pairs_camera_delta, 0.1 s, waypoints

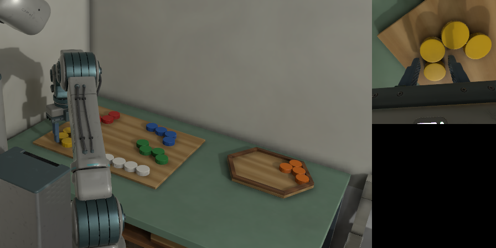R -410 41 1735, -8 89 45, 79 -22 58, 50. Base. Camera 901, 8 -88 -46

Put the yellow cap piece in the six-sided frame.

position x=+0 y=-1 z=+0 rotation rx=+0.1 ry=-0.5 rz=-0.2 grip=-23 | base forward=+0 left=+0 turn_left=+0.0
